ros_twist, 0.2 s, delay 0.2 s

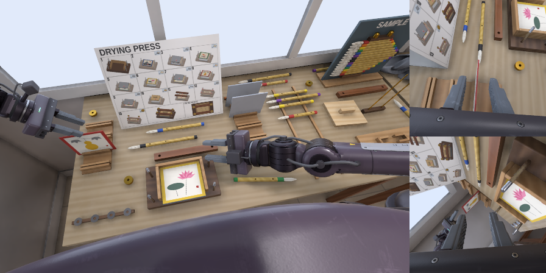R 378 -78 935, 45 78 -44, -70 0 -71, 35. L 532 301 940, -3 -64 -76, -100 1 3, 35. Base. Head -12 59. Camera 121 -13 1456, 50 -10 -86, -20 -98 0

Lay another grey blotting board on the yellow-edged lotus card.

right_twist: {linear: {x: 0.175, y: -0.165, z: 0.002}, angular: {x: 0.02, y: 0.67, z: 0.04}}
right_gripper: {position: 0.035}
left_twist: {linear: {x: 0.000, y: 0.000, z: 0.000}, angular: {x: 0.00, y: 0.00, z: 0.00}}
left_gripper: {position: 0.035}
cmd_vel: {linear: {x: 0.000, y: 0.000}, angular: {z: 0.00}}
head: {pan: 0.00, tilt: 0.00}
